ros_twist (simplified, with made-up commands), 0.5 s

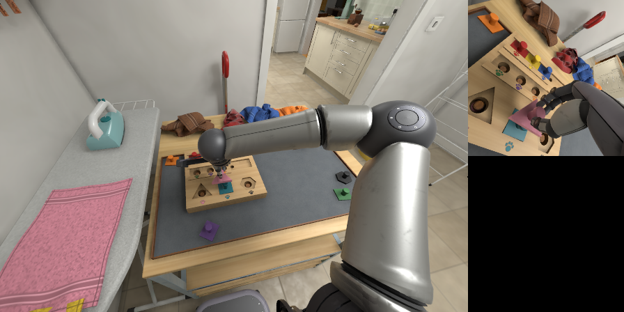R 465 -49 971, -12 -1 -99, 96 -25 -11, 13, tips 13 26 104, 20 53 105, 5 52 105, -8 36 47. Base. Head -12 47. Camera 129 -19 1401, 67 -15 -73, -21 -98 0

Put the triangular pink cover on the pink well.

twist: {linear: {x: -0.011, y: 0.092, z: -0.061}, angular: {x: 0.00, y: 0.03, z: 0.06}}
gripper: {position: 0.000}
thumb: {thumb_x: 0.000, thumb_y: 0.000, thumb_z: 0.000}
index: {index_x: 0.000, index_y: 0.000, index_z: 0.000}
middle: {middle_x: 0.000, middle_y: 0.000, middle_z: 0.000}
ring: {ring_x: 0.000, ring_y: 0.000, ring_z: 0.000}
cmd_vel: {linear: {x: 0.000, y: 0.000}, angular: {z: 0.000}}
head: {pan: 0.00, tilt: 0.00}
